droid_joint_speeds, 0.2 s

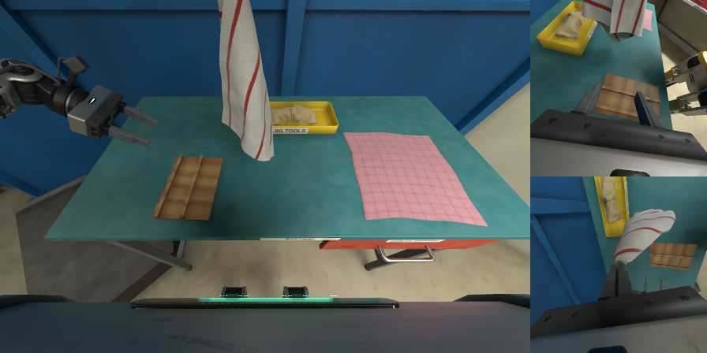R joints 119 -2 -73 61 87 -104 149, 489 56 1280, 42 4 -91, -90 -9 -42, 2. L joints 81 70 -90 83 -36 74 -90, 450 283 1009, 1 -82 -57, -100 -1 0, 59. Torso joints 437. Base. Head 0 55. Camera 112 0 1299, 57 0 -82, 0 -100 0

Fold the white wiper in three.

[-0.01, 0.00, 0.02, 0.03, -0.03, -0.02, 0.54, 1.00, 0.00, 0.00, 0.00, -0.01, 0.00, 0.00, 0.00, 0.47, 0.000, 0.000, 0.000, 0.00, 0.00, 0.00]
